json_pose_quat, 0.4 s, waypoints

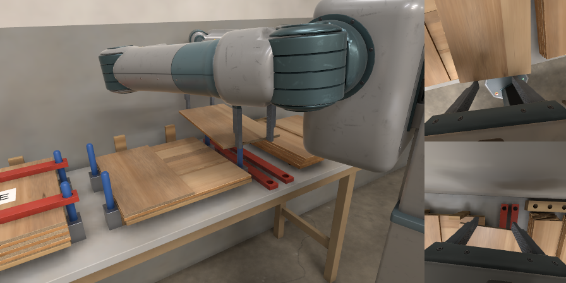R 714 -194 189, 4 -2 -100, -40 -92 0, 96. L 333 -28 186, -4 2 -100, -40 -92 0, 96. Base. Camera -109 645 524, 62 -68 -39, -75 -66 -2
{"right": {"position": [0.714, -0.194, 0.189], "rotation": [0.006, 0.979, -0.203, 0.020], "gripper": 0.096}, "left": {"position": [0.333, -0.028, 0.186], "rotation": [0.004, -0.979, 0.203, 0.023], "gripper": 0.096}, "base": [0.000, 0.000, 0.000]}

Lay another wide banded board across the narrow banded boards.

{"right": {"position": [0.702, -0.186, 0.189], "rotation": [0.003, 0.980, -0.200, -0.001], "gripper": 0.095}, "left": {"position": [0.343, -0.033, 0.189], "rotation": [-0.001, -0.980, 0.199, 0.000]}, "base": [0.003, 0.063, 0.097]}
